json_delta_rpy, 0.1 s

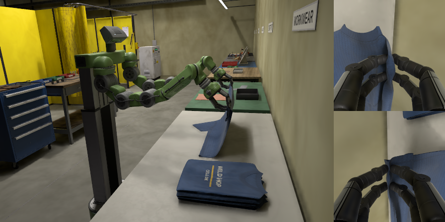R 819 -289 1094, 69 0 -72, -72 0 -69, 0, tips 19 -8 147, 18 8 148, -18 7 148, -18 -8 148. L 817 299 1089, 69 0 -72, 72 0 69, 1, tips 19 9 145, 18 -8 144, -18 -10 145, -18 9 145. Base. Camera 869 -1580 1448, -27 92 -28, 96 27 -5

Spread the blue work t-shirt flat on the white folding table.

{"right": {"position": {"x": 4.3, "y": 0.0, "z": 1.3}, "rotation": {"roll": -0.2, "pitch": -0.3, "yaw": 0.0}}, "left": {"position": {"x": 4.0, "y": 0.0, "z": 1.1}, "rotation": {"roll": 0.0, "pitch": -0.2, "yaw": 0.0}, "grip": 0.00}}
